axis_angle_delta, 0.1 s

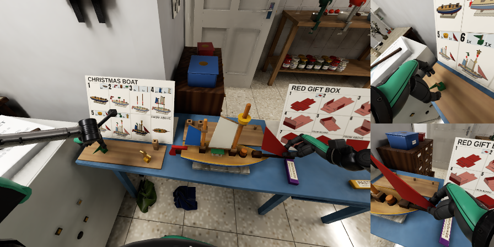R 489 -280 128, 2 55 -84, 100 3 4, 0, tips 14 38 124, 22 50 126, 7 51 125, -10 43 56, -22 42 51. L 408 479 77, 10 2 -99, -32 -94 -6, 53, tips 15 -13 125, 23 -80 126, 6 -81 126, -10 -40 66, -21 -39 59. Base. Head 12 45. Camera 93 17 633, 67 15 -73, 21 -98 -1

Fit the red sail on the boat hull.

right position: 0.0 0.6 0.1; thumb: 0.3 1.9 -0.7; index: -0.2 -1.1 -0.5; middle: -0.1 -0.7 -0.3; ring: 0.0 -0.1 0.0; little: 0.0 0.0 0.0
left position: 0.0 0.0 0.0; thumb: 0.0 0.0 0.0; index: 0.0 0.0 0.0; middle: 0.0 0.0 0.0; ring: 0.0 0.0 0.0; little: 0.0 -0.1 -0.1
base: 0.0 0.0 0.0
